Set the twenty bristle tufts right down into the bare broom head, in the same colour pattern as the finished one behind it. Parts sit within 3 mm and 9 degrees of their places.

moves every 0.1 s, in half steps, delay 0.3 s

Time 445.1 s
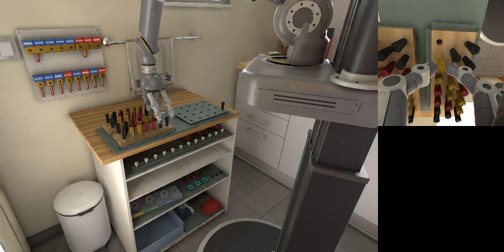C527 R463601480503600496561495421013t500481676i530611667m500518678r470611668e492453432

Rt500498500m500502500
R500496500t500496500m500503500
R500484500t500496500m500503500e500492486
R502470502t500496500i500504497m500503500r500504497
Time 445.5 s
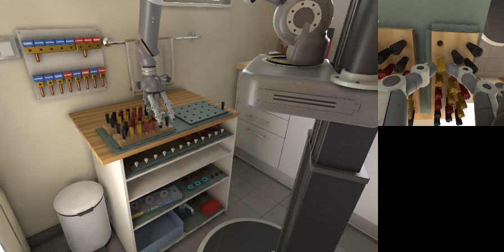C527 R463602480503600496561495421016t500480676i530611667m500519679r470611668e490455431

R519464510t500497500i500509494m500503500r500509493
R541468521i500510492r500511492
R563480537500498500500i500508494r500509493
R578492545500492500500i500503497
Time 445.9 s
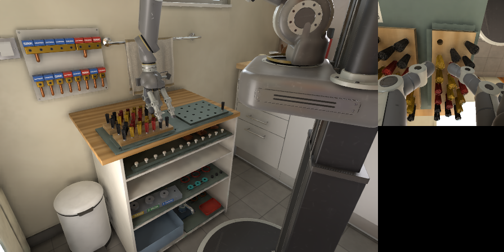C527 R466596481503600496561495421024t500476676i530618662m500523679r470617664e492451428

R586498548500490500500i500505496r500502498
R588500550500490498500i500505496r500501499
R588500550500492498500
R586500550500492500500i500501499r500501499
